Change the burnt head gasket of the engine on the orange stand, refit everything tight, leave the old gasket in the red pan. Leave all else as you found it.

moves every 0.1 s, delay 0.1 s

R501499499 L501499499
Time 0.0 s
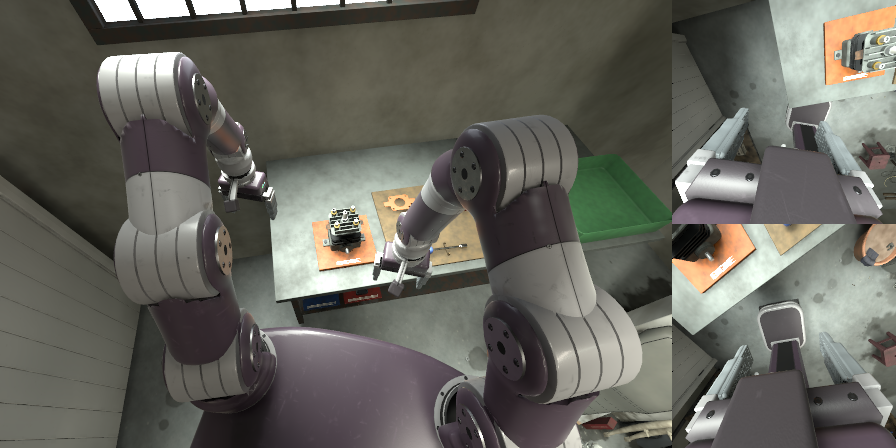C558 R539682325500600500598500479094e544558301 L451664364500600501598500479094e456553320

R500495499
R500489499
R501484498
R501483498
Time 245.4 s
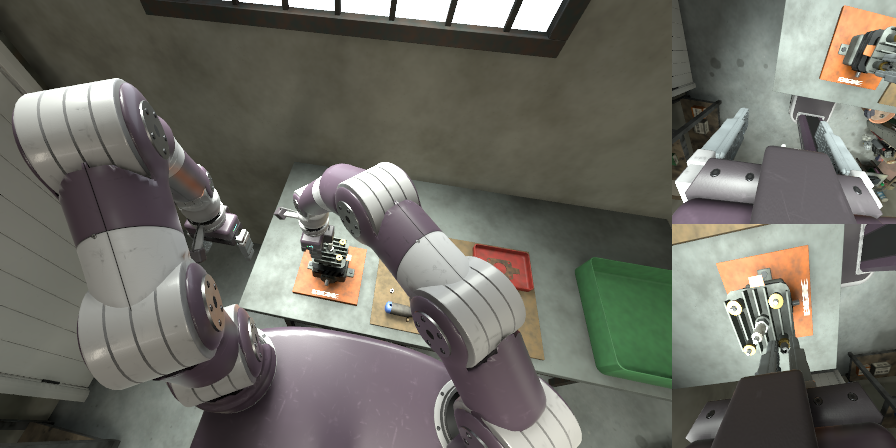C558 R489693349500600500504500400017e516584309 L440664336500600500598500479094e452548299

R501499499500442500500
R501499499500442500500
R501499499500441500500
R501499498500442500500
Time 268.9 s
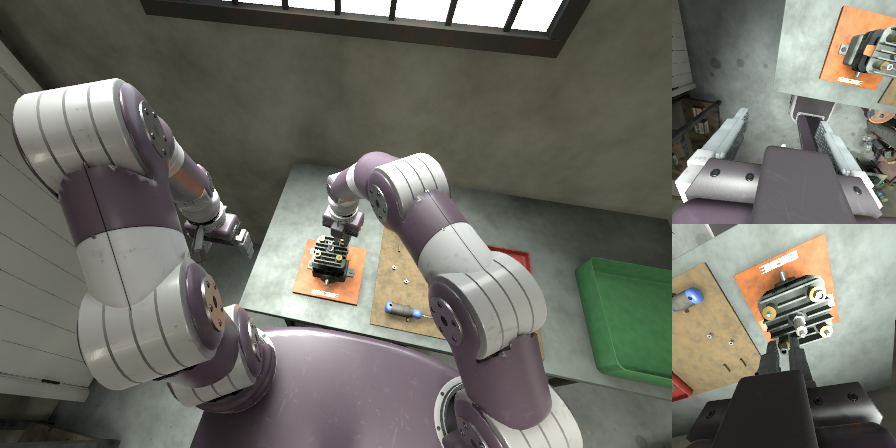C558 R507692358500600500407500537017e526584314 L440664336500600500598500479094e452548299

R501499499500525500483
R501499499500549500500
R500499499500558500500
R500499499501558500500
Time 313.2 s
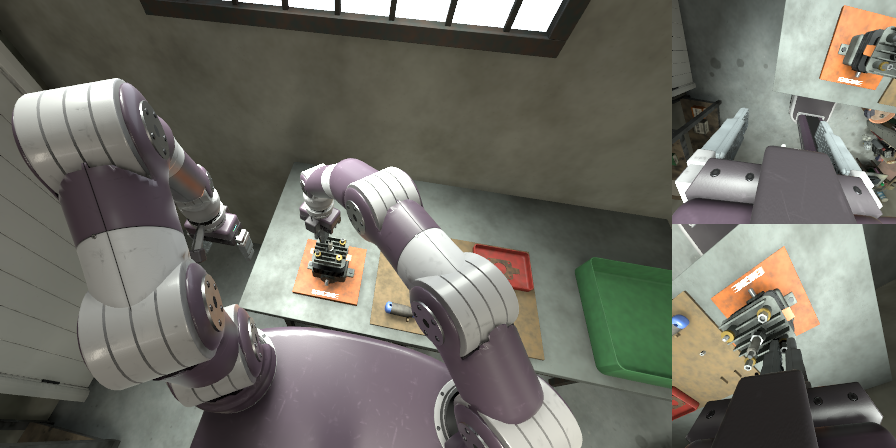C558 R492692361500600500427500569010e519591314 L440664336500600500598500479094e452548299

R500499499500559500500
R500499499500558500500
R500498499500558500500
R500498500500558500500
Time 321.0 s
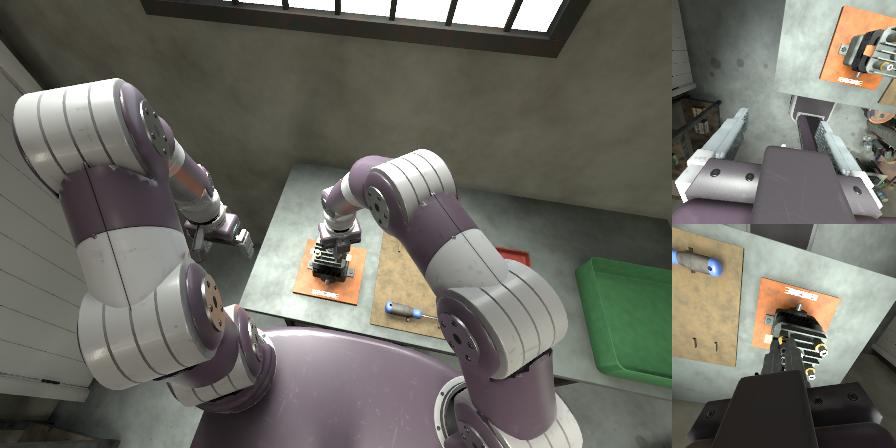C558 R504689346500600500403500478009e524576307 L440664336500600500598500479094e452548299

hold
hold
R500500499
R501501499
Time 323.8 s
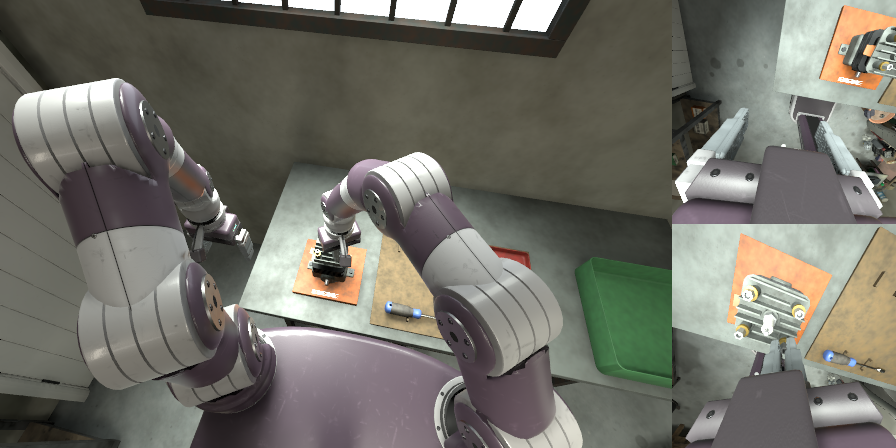C558 R504692346500600500599500512009e524578308 L440664336500600500598500479094e452548300

R500500499500560500500
R500500499500560500500
R500500499501560500500
R500500499501560500500
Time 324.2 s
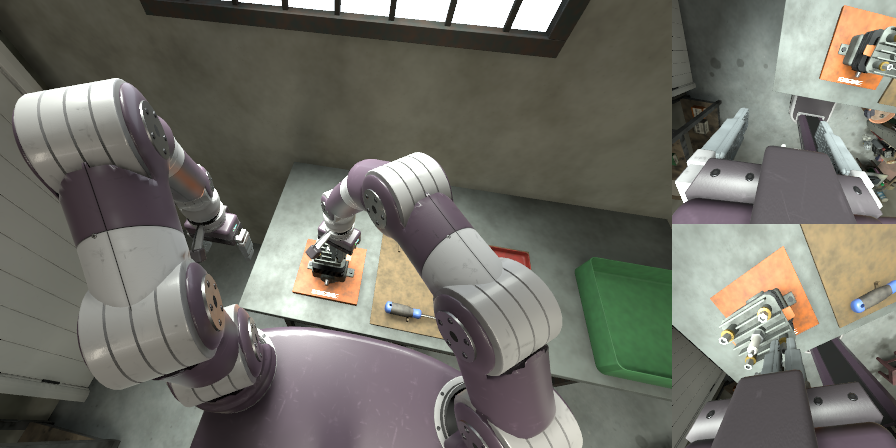C558 R504692346500600499572499430009e524578308 L440664336500600500598500479094e452548300

R500500499500560501500
R500500499500560501500
R500500499501560500500
R500500499501560500500
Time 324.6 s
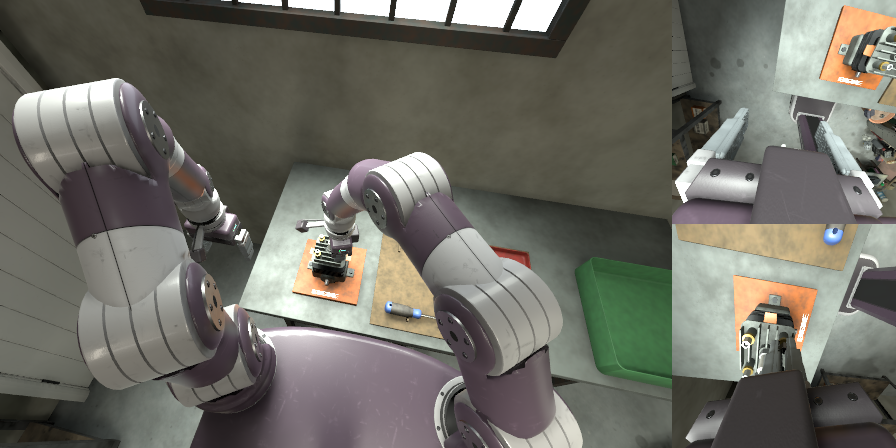C558 R504692346500600500491500400009e524578308 L440664336500600500598500479094e452548300

R500499499500560500500
R500499499500556501500
R500499499500535501500
R500499499500512500500
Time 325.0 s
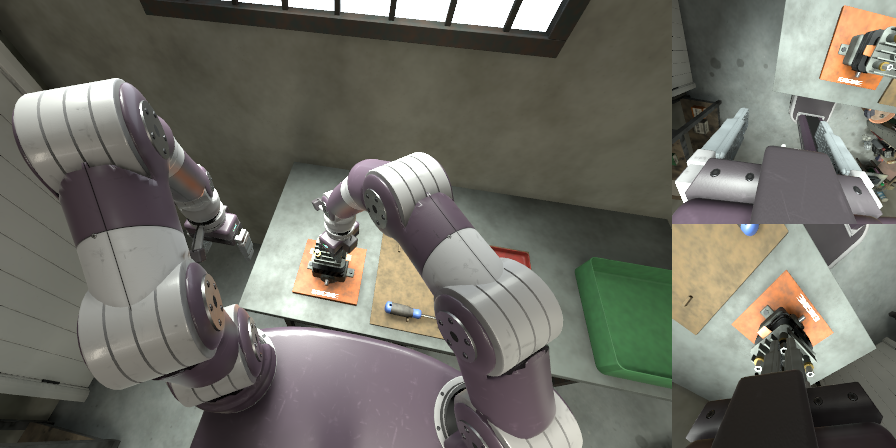C558 R504692346500600500426500432009e524578308 L440664336500600500598500479094e452548299

hold
hold
R500499499500476500510
R500499499501452500508
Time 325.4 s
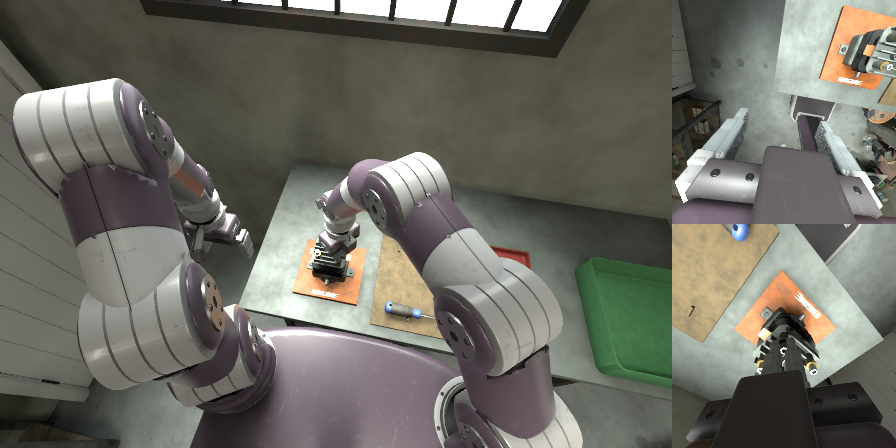C558 R504692346500600500435500424019e524578308 L440664336500600500598500479094e452548299

R501500498500442500500
R501499498500442500500
R501499499500442500500
R501499499500442500500
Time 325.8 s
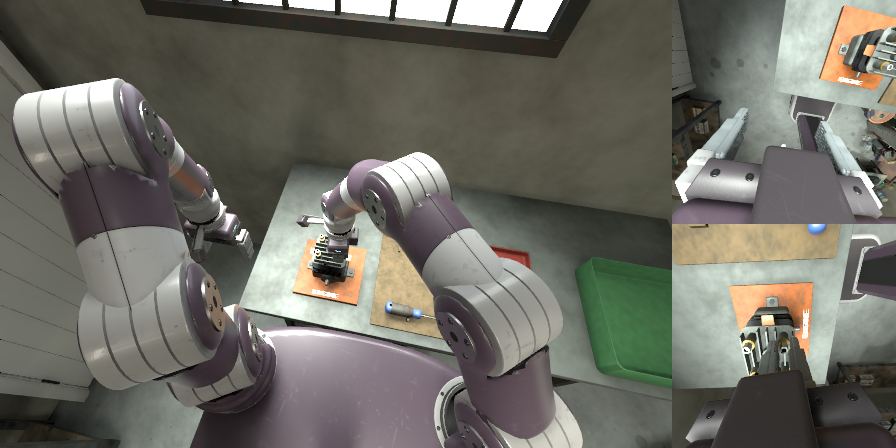C558 R504692346500600500516500401017e524578308 L440664336500600500598500479094e452548299

R501499499500442500500
R501499499500442500500
R501499499500441500500
R501499499500442500500
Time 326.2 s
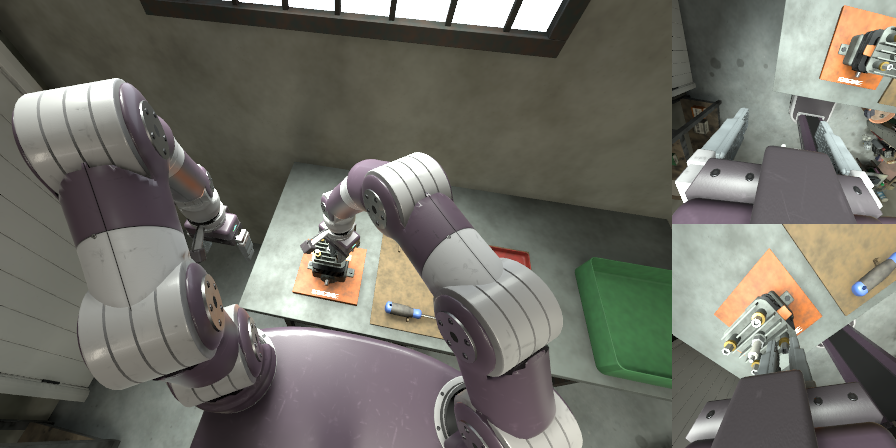C558 R504692346500600500586500449017e524578308 L440664336500600500598500479094e452548299

R501499499500442500500
R501500499500442500500
R501500499500442500500
R501499499500442500500
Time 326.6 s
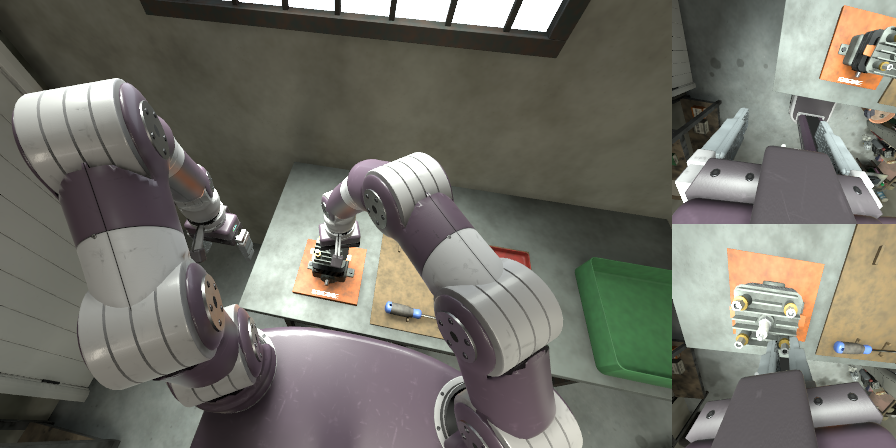C558 R504692346500600500594500533017e524578308 L440664336500600500598500479094e452548299

R500499499500442499500
R500499499500442499500
R501499498500442500500
R501499499500442500500
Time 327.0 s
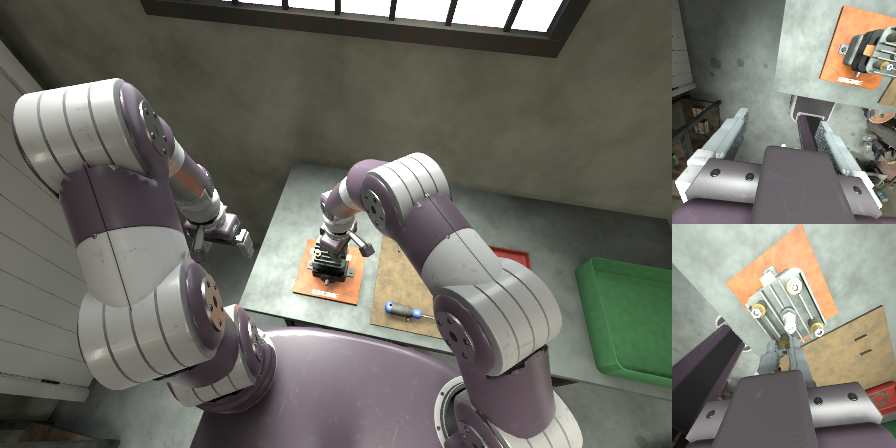C558 R504692346500600500535500594017e524578308 L440664336500600500598500479094e452548299

R501499499500442500500
R501499499500442500500
R501499499500442500500
R500499499501442500500
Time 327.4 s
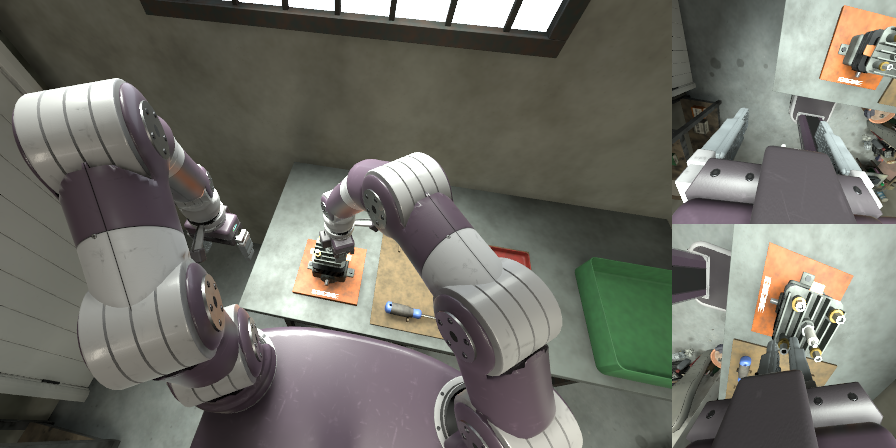C558 R504692346500600500451500587017e524578308 L440664336500600500598500479094e452548299

R500499499501442500500
R501499498500446500500
R501499499500466500500
hold
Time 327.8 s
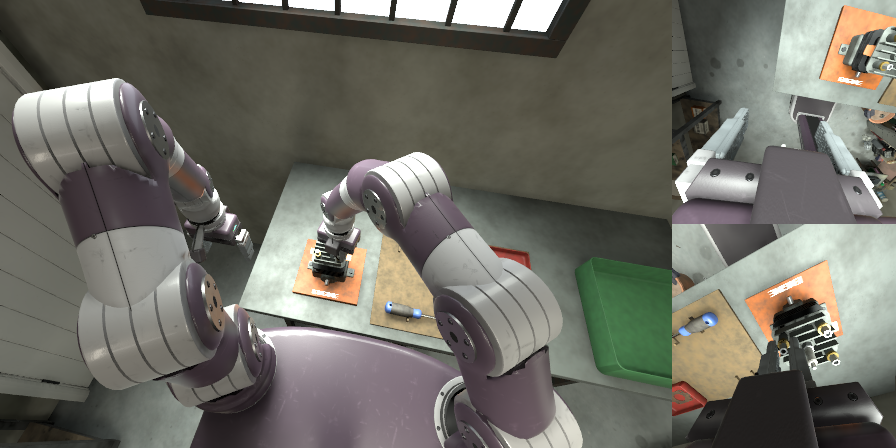C558 R504692346500600500406500533017e524578308 L440664336500600500598500479094e452548299

hold
R501499498500500500500
hold
hold
R501500499500524501483
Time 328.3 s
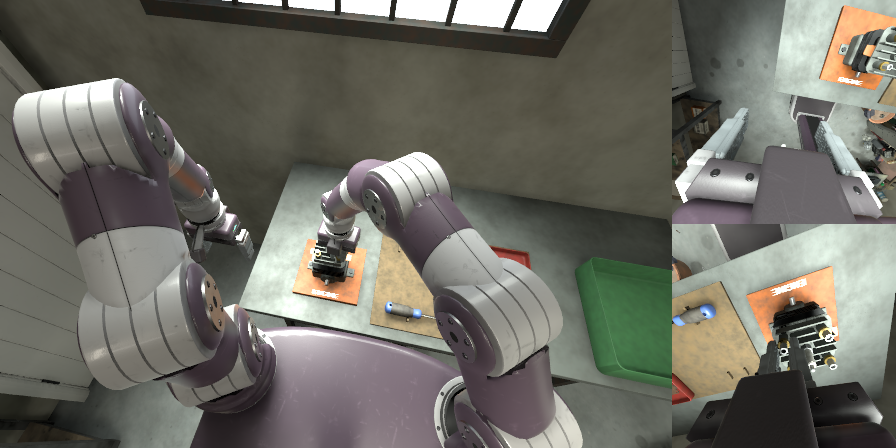C558 R504692346500600500405500532017e524578308 L440664336500600500598500479094e452548299

R501500499500549501500
R500499500500558500500
R500499500500558500500
R500499500500558500500
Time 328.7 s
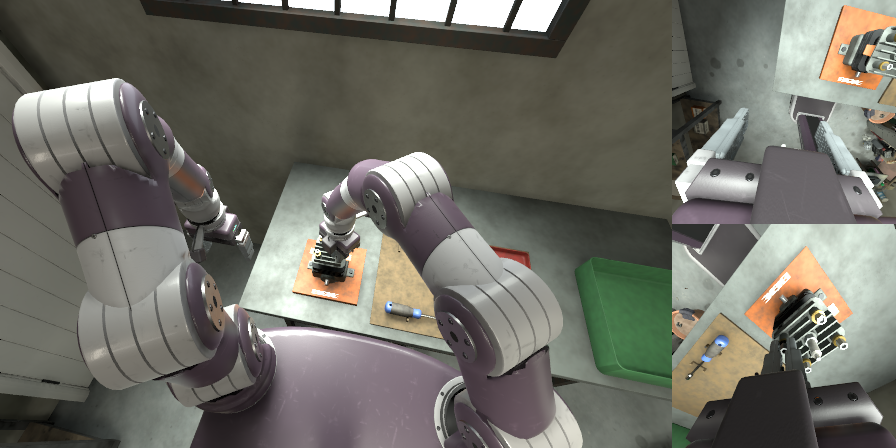C558 R504692346500600500446500584009e524578308 L440664336500600500598500479094e452548300

R500499499500558500500
R500499499501558500500
R500499499501558500500
R500499499500559500500
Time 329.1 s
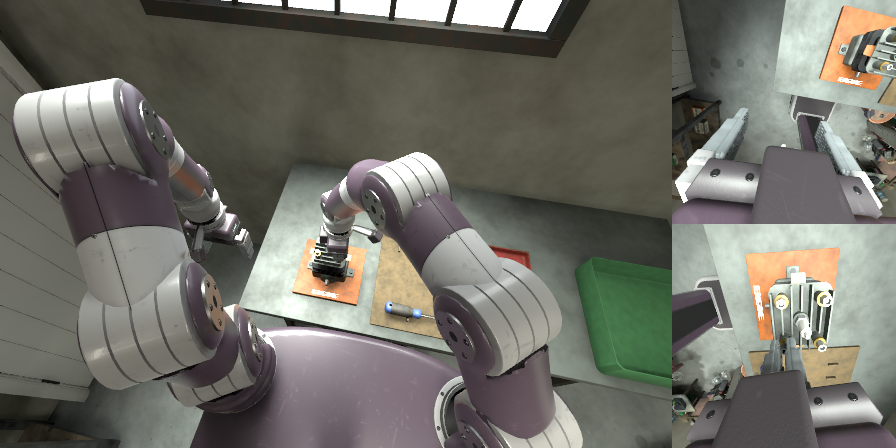C558 R504692346501600500529500596009e523578308 L440664336500600500598500479094e452548299

R500500499500558501500
R500500499500558501500
R500500499500558501500
R500500499500558500500
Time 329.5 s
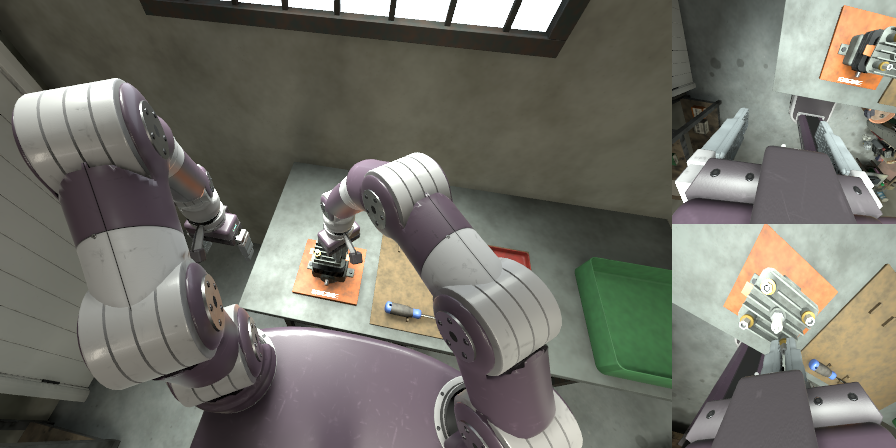C558 R504692346501600500592500539009e524579308 L440664336500600500598500479094e452548299

R500500499500558500500
R500500499500559501500
R500500499501559501500
R500500499501558500500
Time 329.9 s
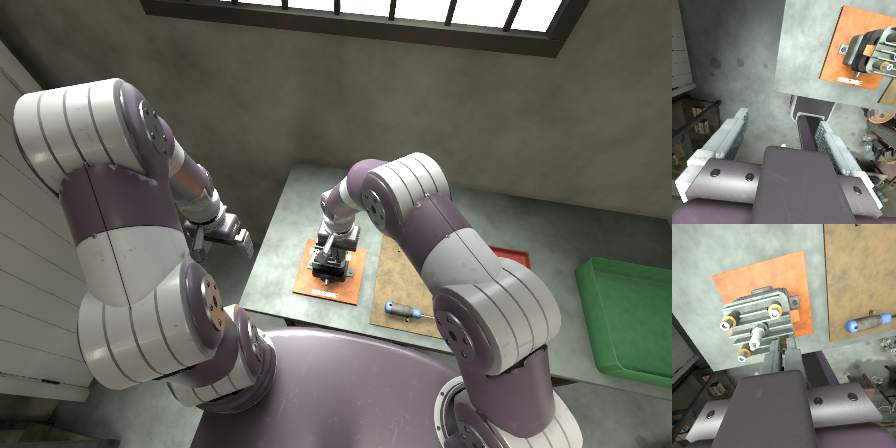C558 R504692346500600499589499455009e524579309 L440664336500600500598500479094e452548300

R499500499500558500500
R499500499500558501500
R499500499501558501500
R499500499501558500500
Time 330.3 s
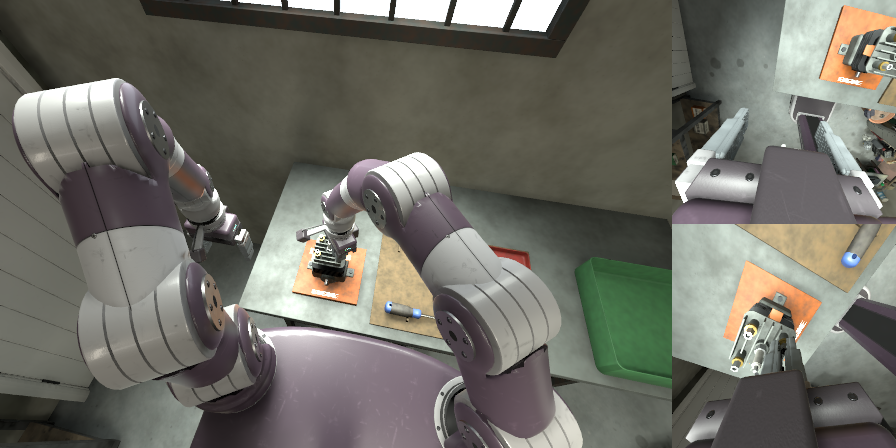C558 R504692346500600499523499403009e524579309 L440664336500600500598500479094e452548300

R499500499500559500500
R499500499500559501500
R499500499501554501500
R499500500501534500500
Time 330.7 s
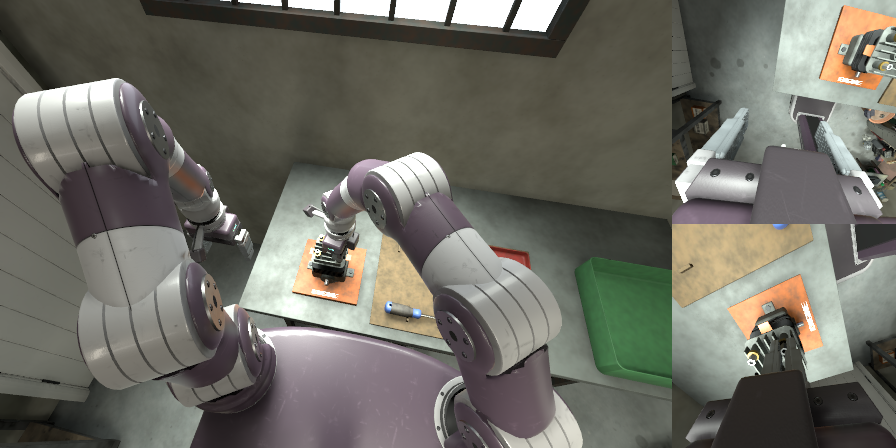C558 R504692346500600500440500420009e524578308 L440664336500600500598500479094e452548300

hold
hold
R499500500500500501500
hold
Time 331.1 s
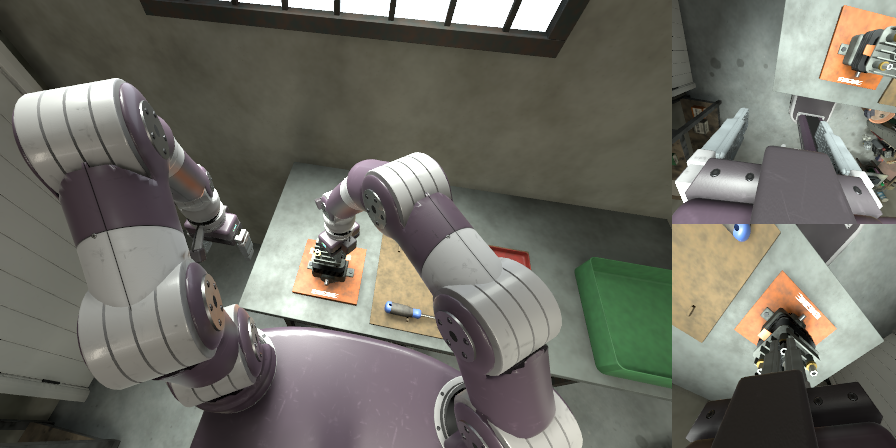C558 R504692346500600500426500433009e524579309 L440664336500600500598500479094e452548300

hold
R500499499500500500500
hold
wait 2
R501499499500500500500
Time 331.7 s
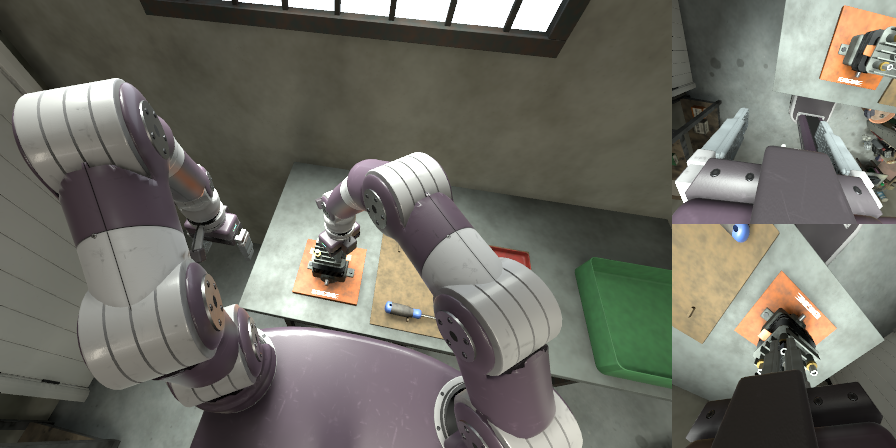C558 R504692346500600499425500434009e524579308 L440664336500600500598500479094e452548300

hold
hold
hold
R500499499501495500510
R500499499501474501508
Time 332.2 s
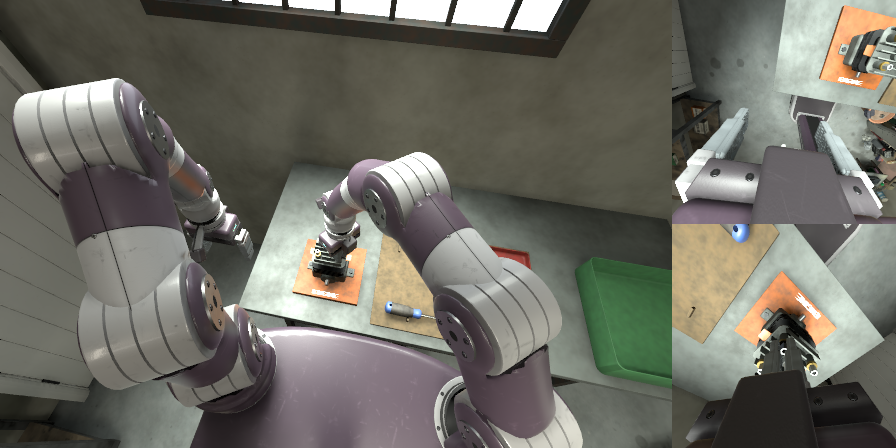C558 R504692346500600500427500432018e524578308 L440664336500600500598500479094e452548299

R500500499500453501500
R500500499500444500500
R500499499500442500500
R501499499500441500500
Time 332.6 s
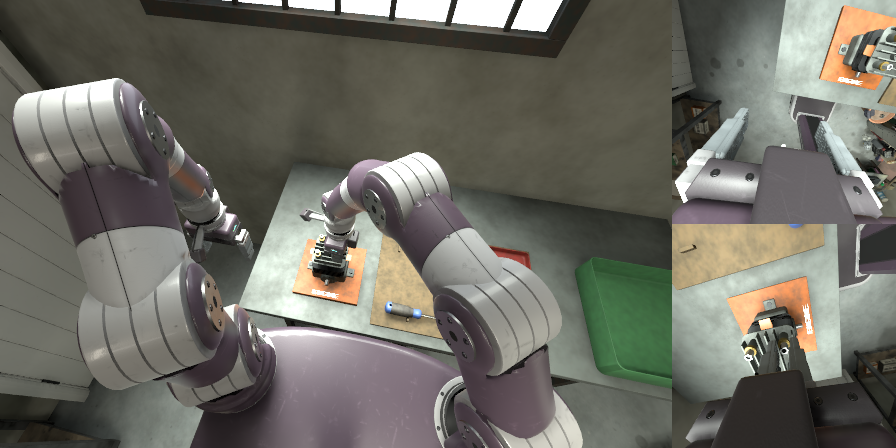C558 R504692346500600500495500400017e524579308 L440664336500600500598500479094e452548299

R501499499500442500500
R501499499500442500500
R501499499500442500500
R501500499500442500500
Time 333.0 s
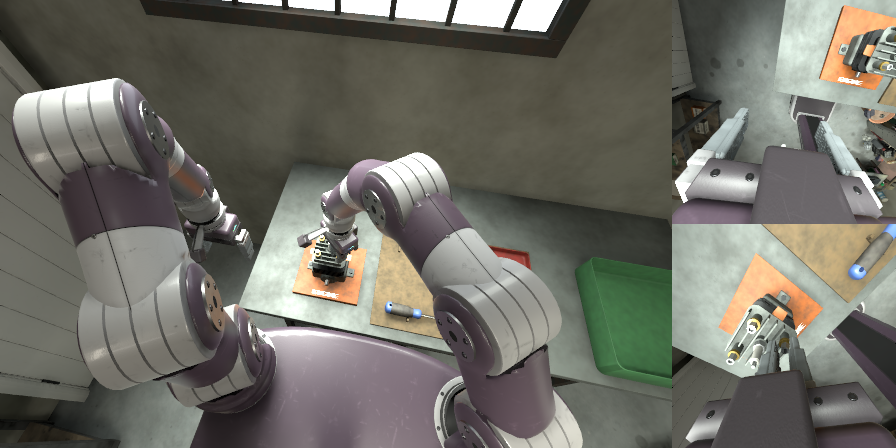C558 R504692346500600500573500432017e524579308 L440664336500600500598500479094e452548299

R501500499500442500500
R501499499500442500500
R501499498500442500500
R501499498500442500500
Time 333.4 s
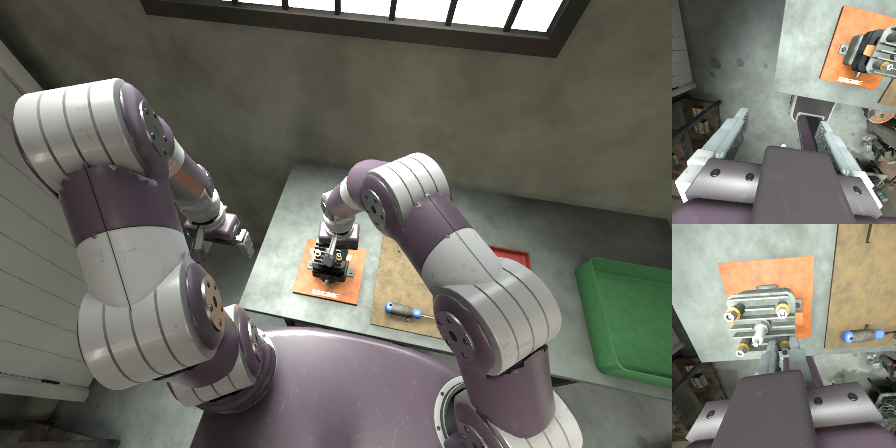C558 R504692346500600500599500512017e524579308 L440664336500600500598500479094e452548299

R501499499500442500500
R501499499500442500500
R501499499500442500500
R501499499500442500500
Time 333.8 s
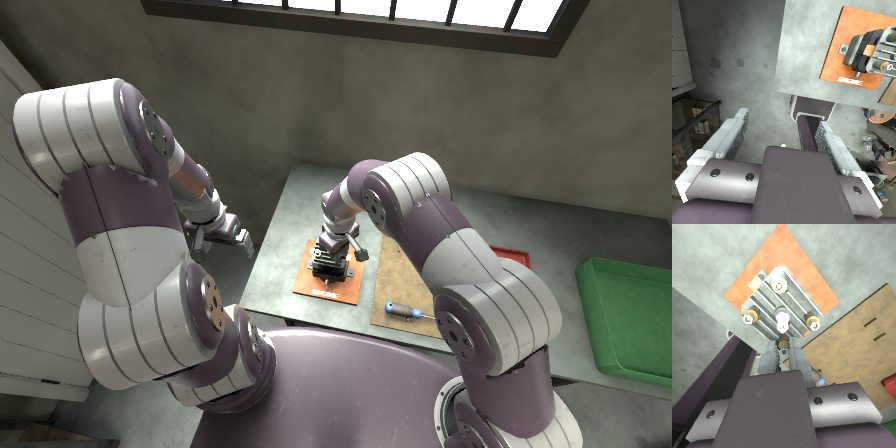C558 R504692346500600500544500590017e524579308 L440664336500600500598500479094e452548299

R501499499500442500500
R501499499501442500500
R501499499501442500500
R501499499500442500500
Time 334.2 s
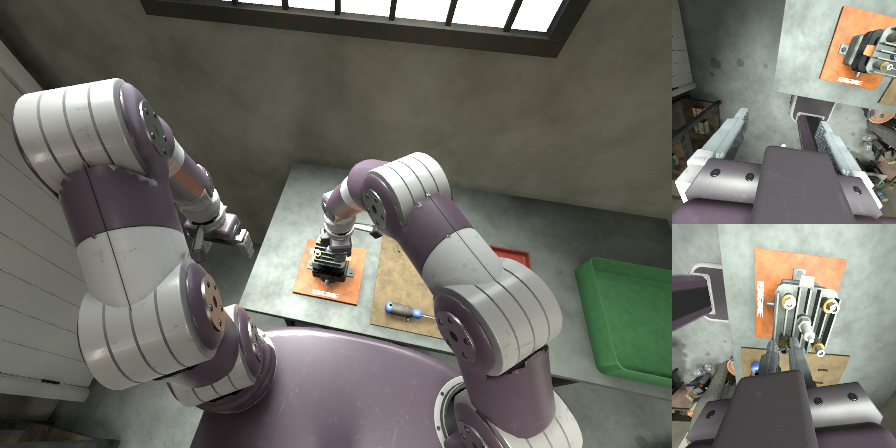C558 R504692346500600500471500596017e524578308 L440664336500600500598500479094e452548299

R500499499500442500500
R500499499500442500500
R501499499501446500500
R501499499501466500500
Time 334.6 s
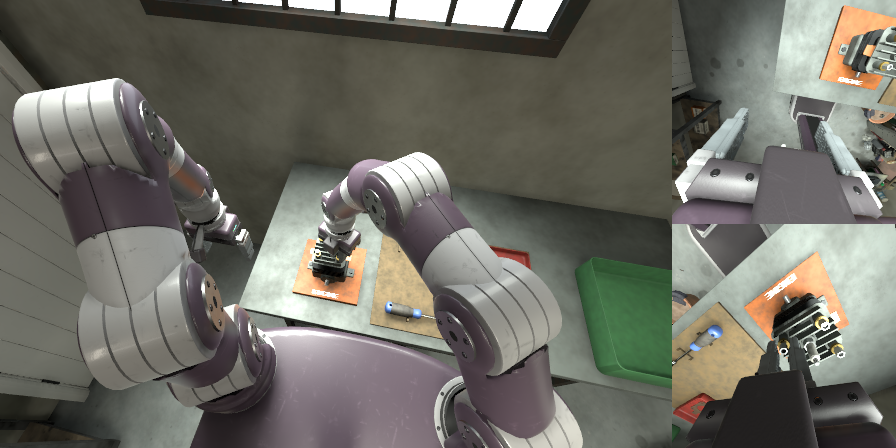C558 R504692346500600500409500541017e524578308 L440664336500600500598500479094e452548299

R501499499500487500500
hold
hold
R501500498500525500483
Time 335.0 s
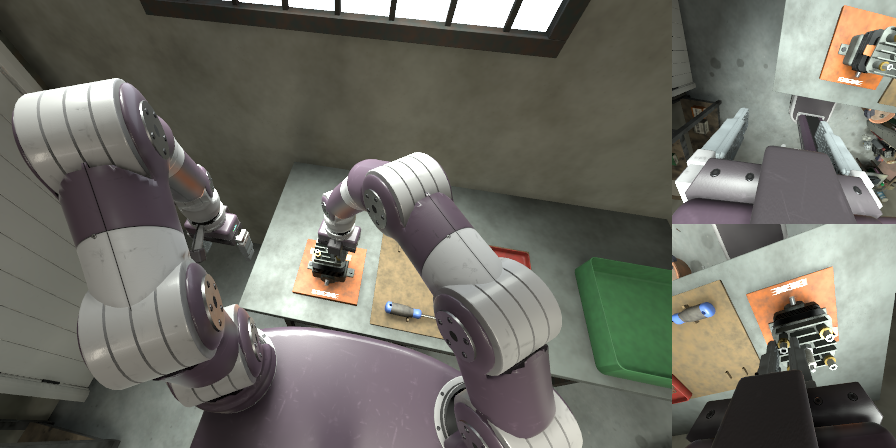C558 R504692346500600500405500530017e524579308 L440664336500600500598500479094e452548299

R501500498500549500500
R500499499501558500500
R500499499500558500500
R500499499500558500500
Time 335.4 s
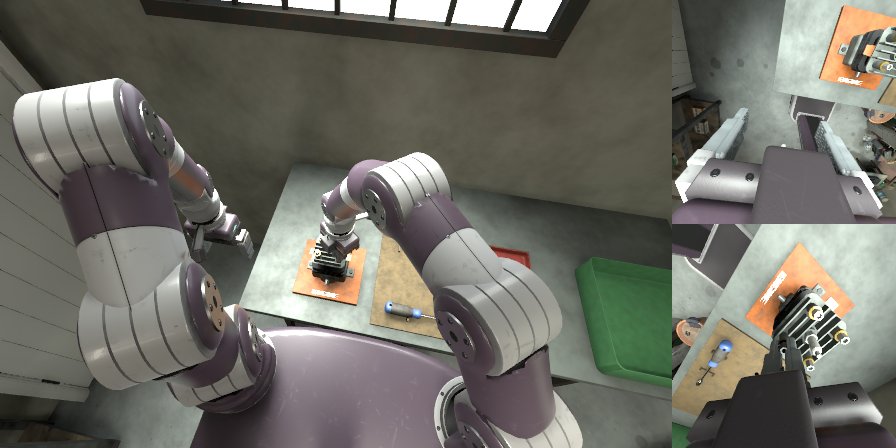C558 R504692346500600500455500589009e524579308 L440664336500600500598500479094e452548299

R500499499500558500500
R500499500500559500500
R500499500501559501500
R500499500501558501500
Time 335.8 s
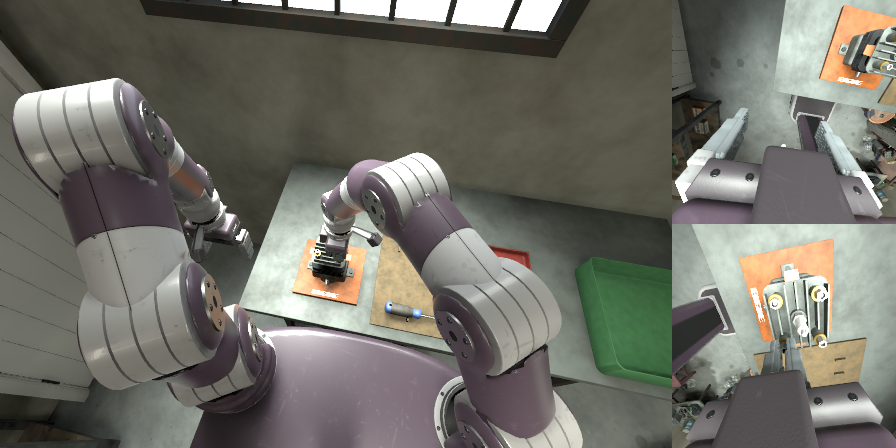C558 R504692346501600500540500592009e524579309 L440664336500600500598500479094e452548300

R500499500500558500500
R500499500500558500500
R500499500501559500500
R500499500501559501500
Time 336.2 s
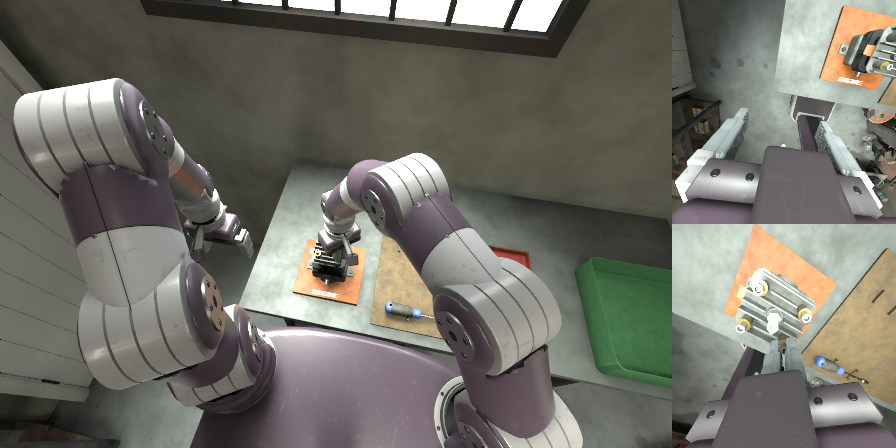C558 R504692346501600499596499529009e524579309 L440664336500600500598500479094e452548300

R500499500501558501500
R501499501501558500500
R501499501501559500500
R501499500501558500500
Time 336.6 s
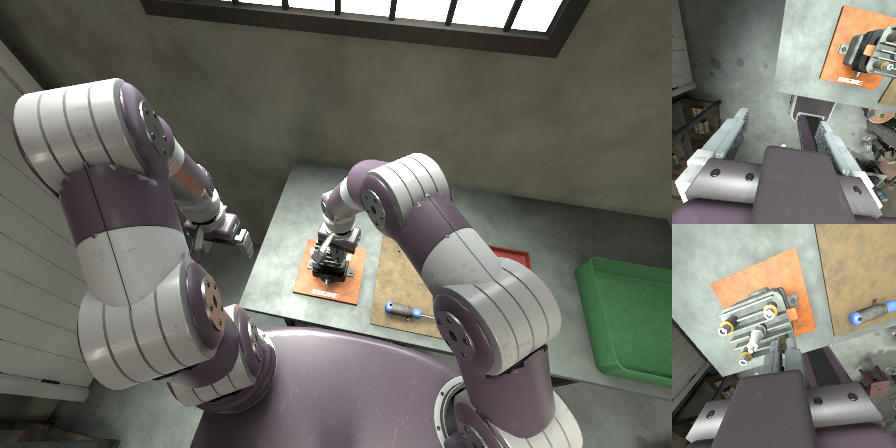C558 R504692346500600499583499445009e524579309 L440664336500600500598500479094e452548300

R501499500501558500500
R501499500501558500500
R501499500501558500500
R501499500501558500500
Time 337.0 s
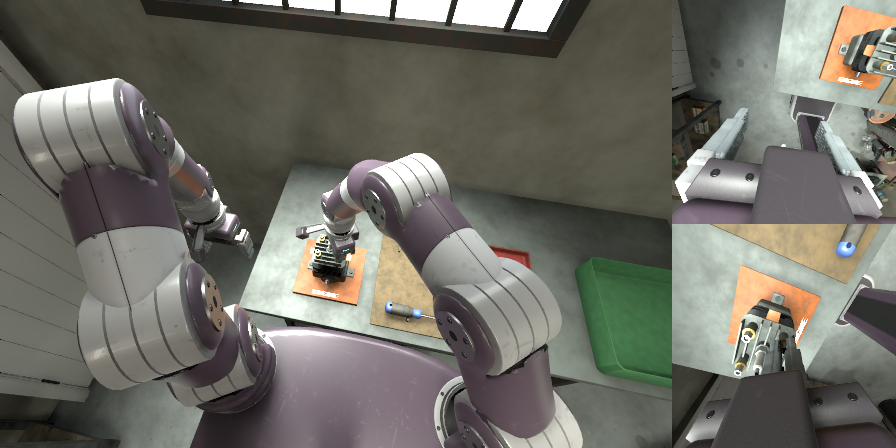C558 R504692346500600499500499400009e524579309 L440664336500600500598500479094e452548300

R501499500501559500500
R501499500501559500500
R501499499501554500500
R501499499500534500500
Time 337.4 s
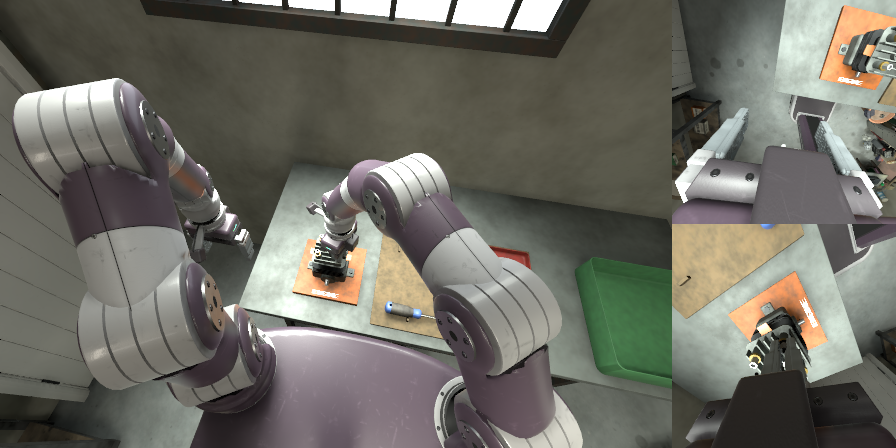C558 R504692346500600500432500427009e524579308 L440664336500600500598500479094e452548300

R501499499500512500500
hold
hold
R501499499500476500510
